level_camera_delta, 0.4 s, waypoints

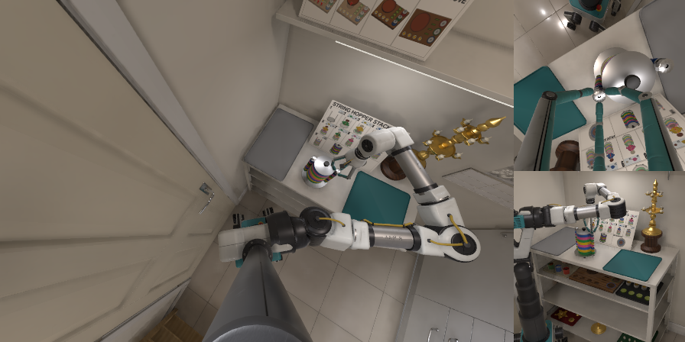R 413 825 292, 0 100 0, -2 0 100, 27, tips 0 -20 200, 17 10 200, -17 10 200. Base. Camera 1023, -1 94 33, 100 1 0

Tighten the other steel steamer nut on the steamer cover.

R500500500500506500480t500510497i488493495m513493496 B500500500
